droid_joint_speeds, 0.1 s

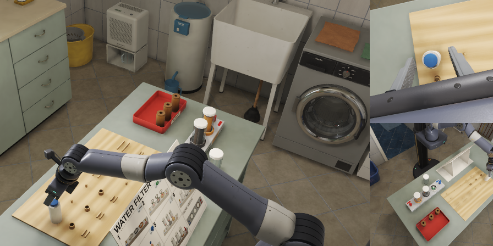R joints -8 72 30 0 51 0, 811 102 132, 43 6 -90, 13 -99 0, 60. Torso joints 592. Base. Camera 150 755 1198, 27 -72 -64, -90 -43 10

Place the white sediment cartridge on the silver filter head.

[-0.03, 0.14, 0.03, -0.02, -0.17, 0.04, 0.45, 0.000, 0.000, 0.000, 0.00]
